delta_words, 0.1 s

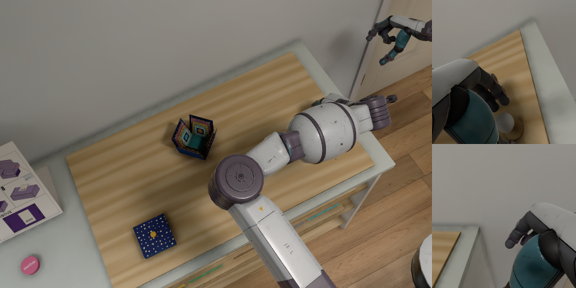R 431 1204 920, -55 82 -15, -27 0 96, 54, tips 22 7 153, 21 109 155, 9 54 93. L 270 1282 694, -1 100 -1, 66 0 -75, 61, tips 21 -17 153, 33 -99 155, 9 -99 155. Base. Camera 1342, -8 90 44, 100 9 0

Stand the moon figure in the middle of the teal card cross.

R up 1 near 1 open 1t500500500i500500500m500500500 L right 1 down 7 tipaway 0 close 1t500500500i500502500m500502500 B500500500
